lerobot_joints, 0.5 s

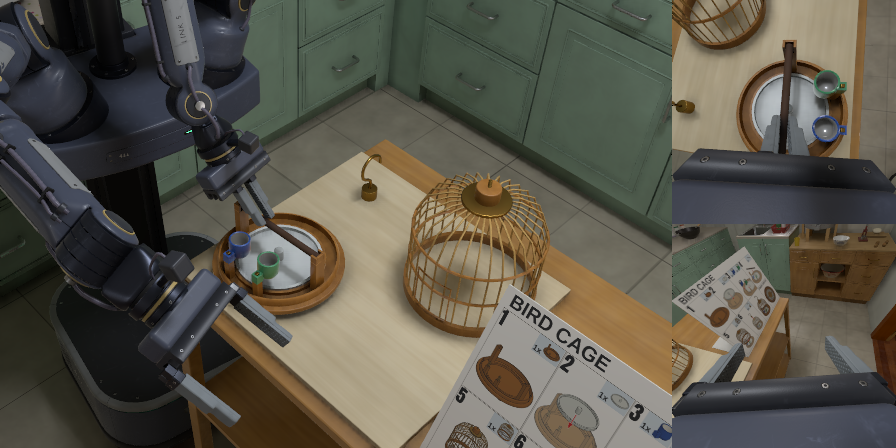R joints 15 62 32 40 -12 32 -44, 827 -189 314, 75 43 -50, 50 -87 0, 110. L joints -64 58 -35 117 -56 20 104, 437 49 117, 48 26 -84, 24 -96 -16, 10. Torso joints 575. Base. Camera 1328 -454 1115, -57 42 -71, 57 82 3
{"right_j1.pos": 14.5, "right_j2.pos": 61.7, "right_j3.pos": 32.3, "right_j4.pos": 40.3, "right_j5.pos": -11.6, "right_j6.pos": 32.5, "right_j7.pos": -43.6, "right_grip.pos": 100, "left_j1.pos": -64.0, "left_j2.pos": 58.3, "left_j3.pos": -34.8, "left_j4.pos": 116.8, "left_j5.pos": -55.9, "left_j6.pos": 20.0, "left_j7.pos": 103.8, "left_grip.pos": 9, "t1.pos": 575.5, "forward.pos": 0.0, "left.pos": 0.0, "turn_left.pos": 0.0}

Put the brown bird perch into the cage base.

{"right_j1.pos": 14.5, "right_j2.pos": 61.7, "right_j3.pos": 32.3, "right_j4.pos": 40.2, "right_j5.pos": -11.6, "right_j6.pos": 32.5, "right_j7.pos": -43.6, "right_grip.pos": 100, "left_j1.pos": -63.6, "left_j2.pos": 58.2, "left_j3.pos": -34.5, "left_j4.pos": 116.7, "left_j5.pos": -55.7, "left_j6.pos": 19.9, "left_j7.pos": 103.6, "left_grip.pos": 20, "t1.pos": 575.2, "forward.pos": -0.1, "left.pos": 0.1, "turn_left.pos": 0.0}
